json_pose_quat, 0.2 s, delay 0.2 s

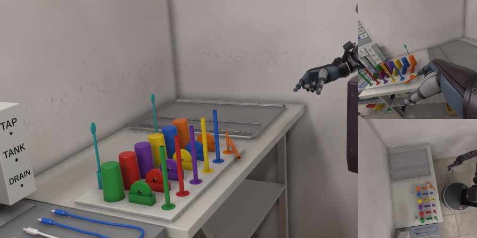R 388 -183 193, -7 86 -51, 100 9 0, 41, tips 12 2 106, 12 76 107, 5 36 61, -8 34 53, -18 33 47. Base. Camera -415 994 555, 74 -61 -29, -66 -75 -9
{"arm": {"position": [0.388, -0.183, 0.193], "rotation": [0.367, -0.587, -0.639, -0.336], "gripper": 0.041, "thumb": [0.012, 0.002, 0.106], "index": [0.012, 0.076, 0.107], "middle": [0.005, 0.036, 0.061], "ring": [-0.008, 0.034, 0.053], "little": [-0.018, 0.033, 0.047]}, "base": [0.000, 0.000, 0.000]}

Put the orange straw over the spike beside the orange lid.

{"arm": {"gripper": 0.062, "thumb": [0.012, -0.011, 0.103], "index": [0.012, 0.089, 0.104], "middle": [0.005, 0.036, 0.063], "ring": [-0.008, 0.034, 0.054], "little": [-0.018, 0.032, 0.049]}}
